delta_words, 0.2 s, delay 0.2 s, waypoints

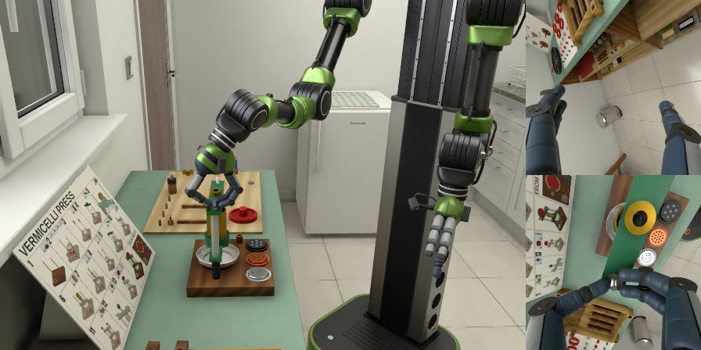R -108 462 957, -5 100 -3, 90 6 44, 12, tips 0 -13 128, 12 15 131, -12 15 130. L 365 516 820, -34 70 -63, 33 71 62, 126, tips 0 75 145, 12 -74 147, -12 -74 147. Base. Camera 683, 0 37 93, 100 -1 0

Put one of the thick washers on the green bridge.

R up 1 tipaway 0 open 2t500498500i500502500m500502500 L left 1 tipaway 0m500499500 B500500501
